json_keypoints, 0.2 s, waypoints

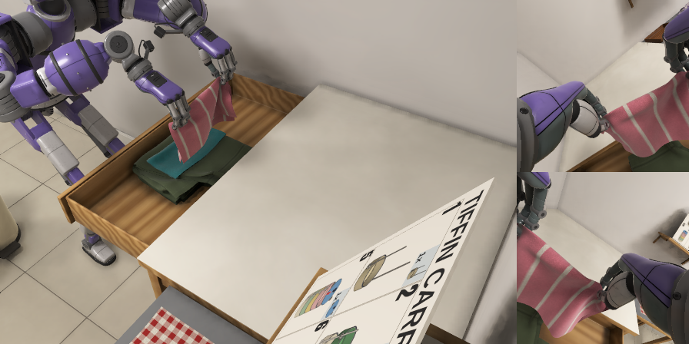R 658 -91 1010, 17 3 -98, 98 0 17, 0, tips 17 46 121, 21 60 125, 3 59 124, -13 55 122. L 658 87 1036, 17 6 -98, -98 1 -17, 0, tips 16 -43 122, 21 -57 125, 5 -55 125, -13 -51 122. Base. Camera 1400 -783 1744, -43 59 -68, 83 56 -3
{"right": {"points": [636.7, -94.8, 1128.4, 647.7, -90.9, 1008.6, 667.4, -91.0, 1012.0], "thumb": [17.1, 46.4, 120.7], "index": [20.9, 60.1, 124.9], "middle": [3.4, 58.6, 124.2], "ring": [-12.6, 55.2, 121.7]}, "left": {"points": [637.6, 79.9, 1154.0, 648.5, 86.6, 1034.2, 668.2, 86.4, 1037.7], "thumb": [16.1, -43.1, 122.3], "index": [21.0, -56.7, 125.1], "middle": [4.5, -55.3, 124.6], "ring": [-12.5, -51.5, 121.7]}, "base": [0.0, 0.0, 0.000]}

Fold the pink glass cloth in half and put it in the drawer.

{"right": {"points": [634.9, -94.8, 1129.3, 646.0, -90.8, 1009.5, 665.6, -90.9, 1013.0], "thumb": [18.8, 65.1, 111.1], "index": [20.4, 43.6, 118.4], "middle": [4.1, 51.9, 121.2], "ring": [-12.6, 55.6, 121.7]}, "left": {"points": [635.9, 79.7, 1155.5, 646.9, 86.4, 1035.7, 666.6, 86.2, 1039.2], "thumb": [16.9, -53.2, 118.2], "index": [20.0, -49.2, 122.0], "middle": [4.7, -51.6, 122.9], "ring": [-12.5, -52.0, 121.7]}, "base": [0.4, 0.0, 0.000]}
